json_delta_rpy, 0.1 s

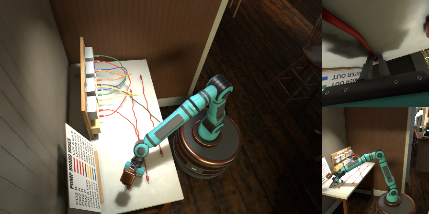R 835 335 16, 44 60 -67, -80 60 0, 17. Camera 907 649 1229, -28 -52 -81, -94 31 12

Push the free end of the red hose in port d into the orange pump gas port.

{"arm": {"grip": 0.00}}
